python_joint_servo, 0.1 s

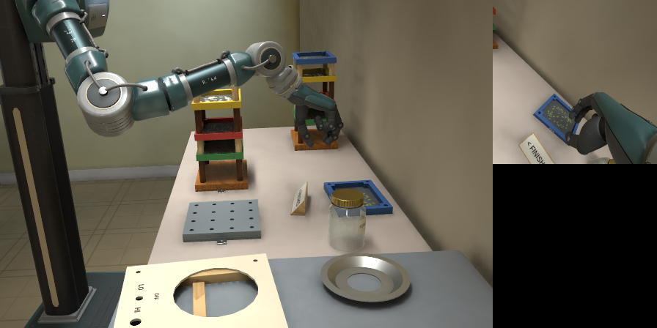R joints 30 32 -28 90 33 -62 12, 632 -184 153, 8 2 -100, 97 23 8, 23, tips 15 28 124, 24 66 125, 6 66 125, -10 40 66, -22 39 59. Torso joints 671. Base. Camera 531 -1227 469, -6 94 -33, 100 4 -4
arm.servo_j([0.527, 0.562, -0.484, 1.569, 0.579, -1.087, 0.201])
arm.gripper.move(0.023)
arm.move_thumb(0.015, 0.028, 0.124)
arm.move_index(0.024, 0.066, 0.125)
arm.move_middle(0.006, 0.066, 0.125)
arm.move_ring(-0.010, 0.040, 0.066)
arm.move_little(-0.022, 0.039, 0.059)
torso.move(0.671)
base.move(0.000, 0.000, 0.000)

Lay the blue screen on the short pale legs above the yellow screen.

arm.servo_j([0.521, 0.457, -0.495, 1.391, 0.418, -0.953, 0.282])
arm.gripper.move(0.024)
arm.move_ring(-0.010, 0.040, 0.065)
arm.move_little(-0.021, 0.039, 0.059)
